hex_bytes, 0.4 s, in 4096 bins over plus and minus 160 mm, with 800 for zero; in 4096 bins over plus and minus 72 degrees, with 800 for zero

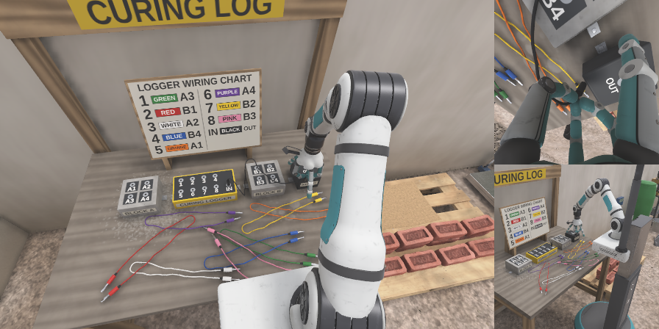R 245 779 590, 2 100 -8, 97 0 26, 2, tips 0 -11 133, 95 -31 142, 7 9 132, -4 3 134, -96 -31 142. Base. Camera 896, 0 76 64, 100 0 0

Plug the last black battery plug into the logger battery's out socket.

88E8CF69C78A809559FF480080080080080080080080080080080080080C7FD7FD800800800
